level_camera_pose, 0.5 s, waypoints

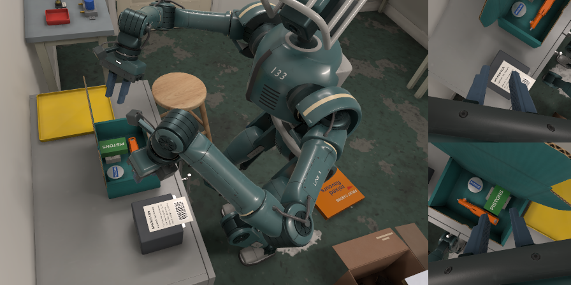R -202 687 737, -26 92 -30, -87 -8 49, 30. L -82 654 458, -32 93 19, 76 13 63, 30. Base. Camera 906, 8 76 65, 99 -11 0
R450672434474592470413492549030 L480664364468593519576513563030 B500500500

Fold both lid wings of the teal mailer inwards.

R438665444493596474400494505030 L455666374492598516593502537030
